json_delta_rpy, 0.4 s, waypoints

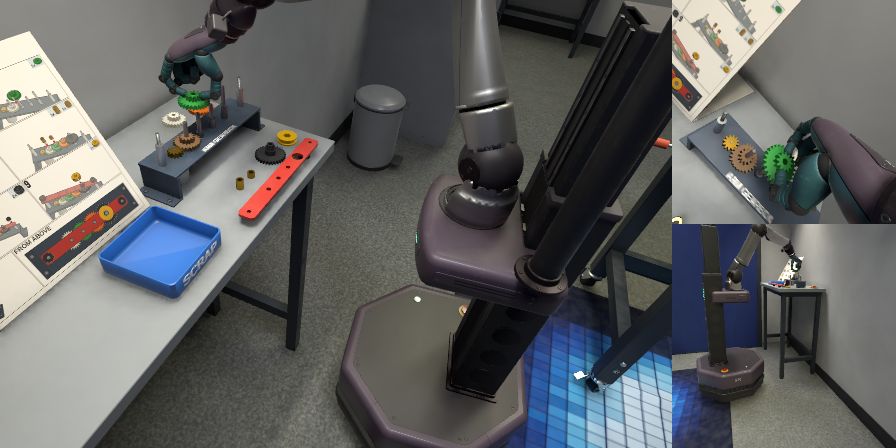R 622 81 950, 0 0 -100, 99 11 0, 12, tips 18 28 107, 18 65 108, 6 44 67, -10 41 59, -22 41 53. Base. Camera 229 742 1357, 11 -72 -68, -96 -25 10

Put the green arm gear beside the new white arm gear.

{"arm": {"position": {"x": 78.6, "y": -9.4, "z": 6.4}, "rotation": {"roll": 0.0, "pitch": 0.1, "yaw": 0.0}, "grip": 0.00, "thumb": {"thumb_x": -0.2, "thumb_y": 2.5, "thumb_z": -1.7}, "index": {"index_x": 0.6, "index_y": -4.1, "index_z": -1.5}, "middle": {"middle_x": 0.0, "middle_y": 0.0, "middle_z": 0.1}, "ring": {"ring_x": -0.1, "ring_y": -0.5, "ring_z": -0.3}, "little": {"little_x": 0.3, "little_y": 0.0, "little_z": -0.2}}}
